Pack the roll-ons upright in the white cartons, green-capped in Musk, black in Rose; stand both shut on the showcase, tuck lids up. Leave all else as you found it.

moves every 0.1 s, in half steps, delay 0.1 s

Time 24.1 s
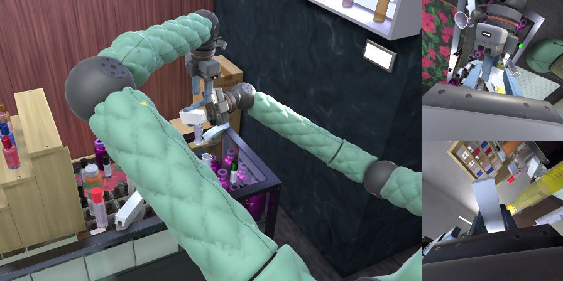C536 R487675519420500440525591466034e637712494 L497663527499600499560500420048e459590407

hold
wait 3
R502496498505500503500 L502498498500500500516
R502496498511500508500 L502500498
R502496498523500517500 L502510498e509516521
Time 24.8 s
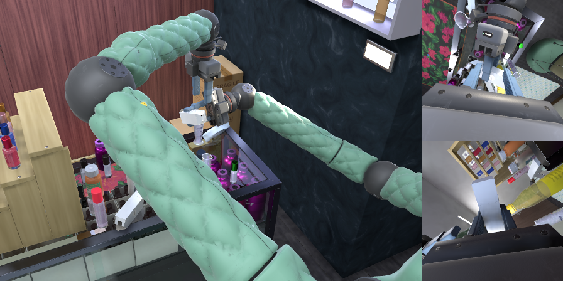C536 R487675519420500440523592470034e637712494 L497663527499600499560500420048e459590407

R502496498529500522500 L500524498e507520521
R500498498534500525500 L500530498
R500498498534500525500 L499532496
R500498498527500520500e483504494 L499532496
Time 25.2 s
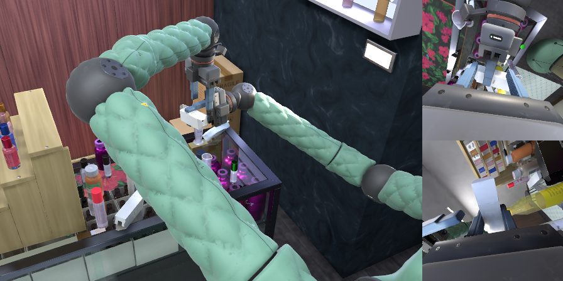C536 R487675519420500440506599492034e635715492 L497669527499600499560500420064e458592407

R502498498518500512500 L502528498
L502516498
R502496498502500502500
hold
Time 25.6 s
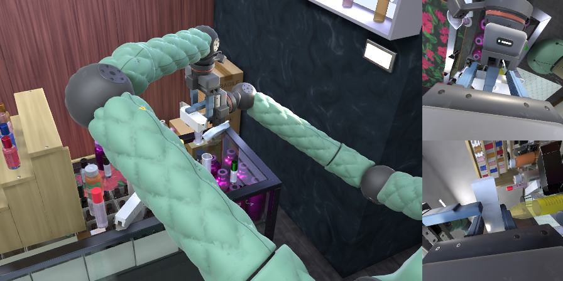C536 R487675519420500440501600500034e635714492 L497674527499600499560500420064e458594408

hold
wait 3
L502482500
L502466500
L502448498e516492512
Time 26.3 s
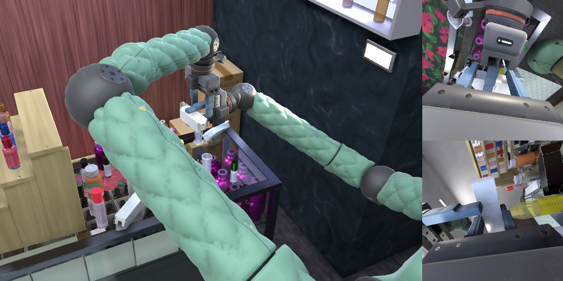C536 R486675519420500440500600500034e635715492 L497672527499600499560500420064e458593408

R502496498502500502500 L502438498500500500484e518486510
R502496498507500507500 L504434497
R502496498516500512500 L500446498
R502498498529500522500 L490448497
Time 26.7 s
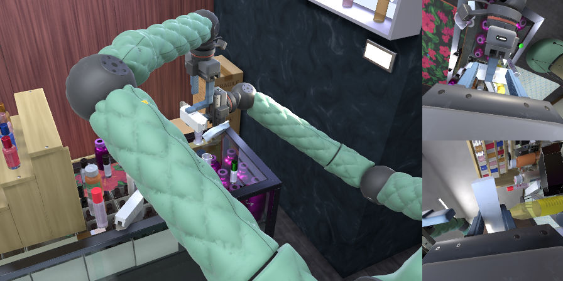C536 R487675519420500440497600503034e634715491 L497660527499600499560500420048e459588406

R500496498545500534500 L477444495e507496503
R499498496557500542500 L456450488e499498496
R502496498566500549500 L437454485e491504491
R502498498568500551500 L419468483500496500500e482514490
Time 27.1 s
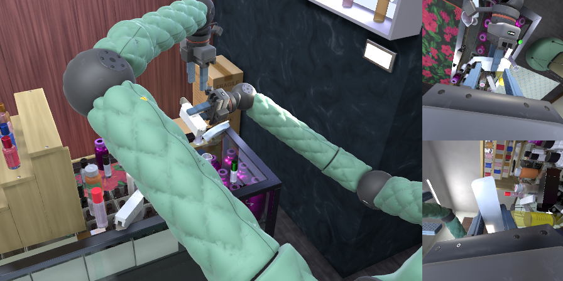C536 R487675519420500440473589536034e631719488 L490650525499600499560500420048e458585402

R500496498570500553500 L409480483500488502500e478518489
R500496498570500553500 L406508481500476502500e475526492
R502496498568500551500 L409532483500466500500e475532494
R502496498561500548500 L413560482500454500500e475540497
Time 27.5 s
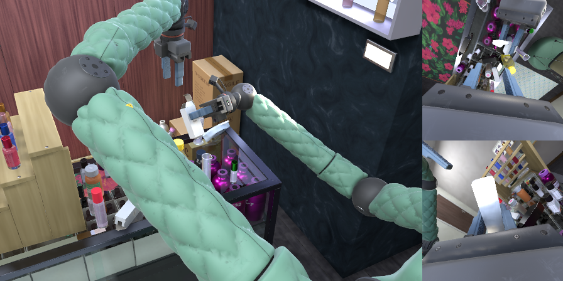C536 R487675519420500440446545571034e626722485 L472649522499600499569500428048e451587396

R502498500554502541500 L415580482500442500500e476546501
R502496500537502529500 L419586483502440502500e477548505
R504496499525500519500 L415588484502438502500e477552507
L417586484502438502500e469574507
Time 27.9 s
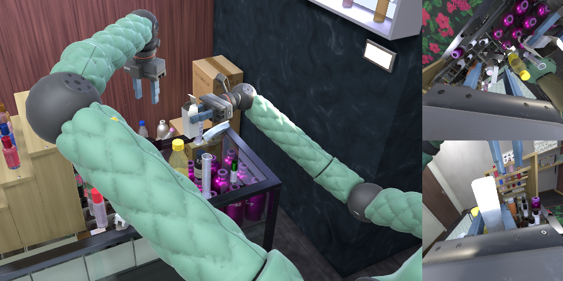C536 R486675519420499440440504580034e624725483 L453666519499600499592500461048e445594392

R504496499505500503500 L417586484500438500500e469584509
L415590482500438500500e477574511
L419586483500440500500e486564514
L427576486502446502500e482576513
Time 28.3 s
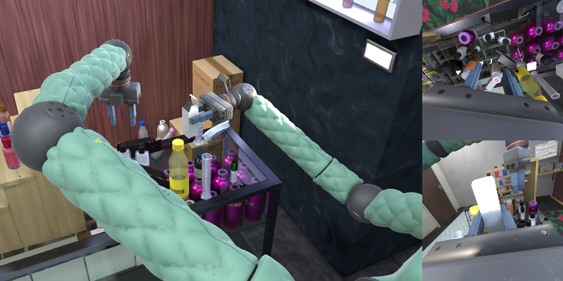C536 R486675519420500440440500580034e624725483 L435685516500600499600500506048e438606390

L438562489502454502500e484574514
L454546488500466500500
R502496498 L473528492500478500500
L490510497
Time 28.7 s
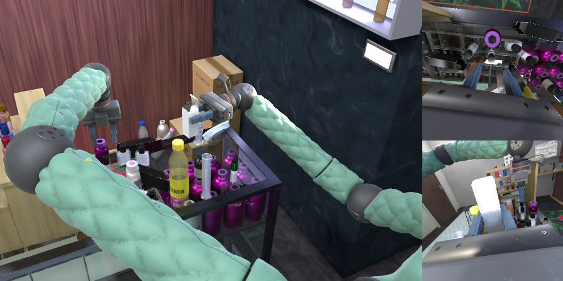C536 R486675519420500440440500580034e624725482 L422698513500600500594500535048e434615389

hold
hold
L504496497
hold
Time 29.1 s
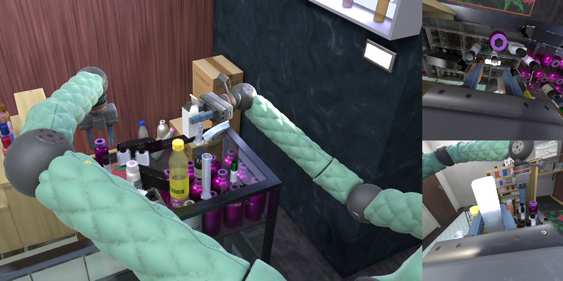C536 R486675519420500440440500580034e624725482 L421699513500600500593500537048e434615389

hold
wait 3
R506496499 L504494499
R506496501 L506494499
hold
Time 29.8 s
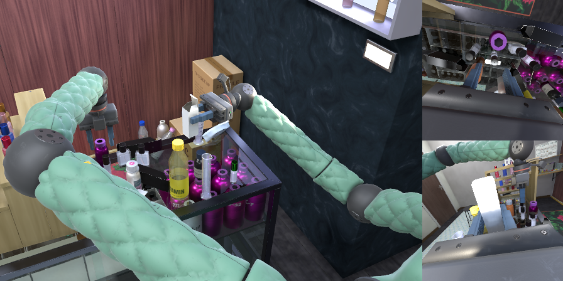C536 R487675519420500440440500580034e624725482 L422699513500600500593500537048e434615389

L504496499
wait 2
L504502499
L506510501
L506522501
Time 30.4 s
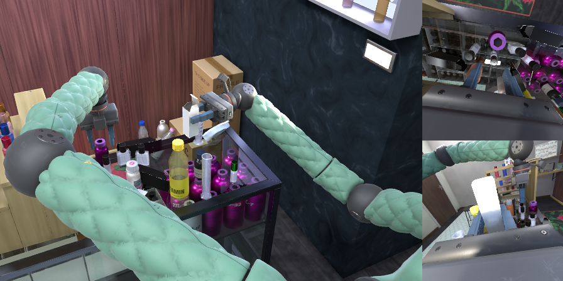C536 R487675519420500440440500580034e624725483 L422700513500600500593500537048e435616389

L506532501
L504536501e512530531
L504534501
L504524499
